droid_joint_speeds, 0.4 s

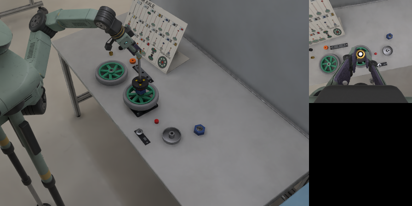R joints -40 106 58 114 85 92 130, 680 -188 348, 44 -24 -87, -49 -87 0, 21. Torso joints 607. Base. Camera -209 -959 1334, 53 40 -75, 60 -80 0

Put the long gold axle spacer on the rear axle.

[-0.10, -0.26, 0.38, 0.36, 0.37, -0.26, -0.16, 0.90, 0.000, 0.000, 0.000, 0.000]
